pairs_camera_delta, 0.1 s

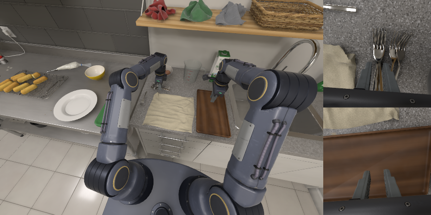R 314 -56 723, 0 59 80, 19 -79 58, 25. L -10 -151 866, 0 59 81, 19 -79 58, 19. Base. Head 11 54. Camera 635, 0 -59 -81

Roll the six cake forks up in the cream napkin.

R: position x=+0 y=+0 z=+0 | L: position x=+0 y=+4 z=+6 grip=+1 | base forward=+0 left=+0 turn_left=+0.0
